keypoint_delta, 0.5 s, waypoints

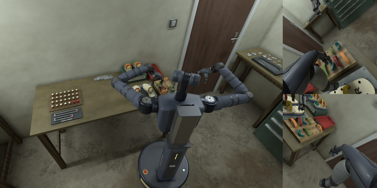R 599 973 1212, 0 100 0, -62 0 78, 82, tips 15 -2 124, 24 95 125, 6 95 125, -10 41 66, -21 39 59. L 192 1039 1215, 0 100 0, -94 0 -33, 63, tips 15 -7 125, 23 -86 125, 6 -86 126, -10 -40 66, -22 -40 59. Base. Camera 1143, 3 70 71, 100 -4 0

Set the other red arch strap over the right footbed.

R500500500497501504501501496t500500500i500500500m500500500r500500500l500500500 L563536514497499497505499502t500500500i501500500m500500500r500500500l500500500 B500500501
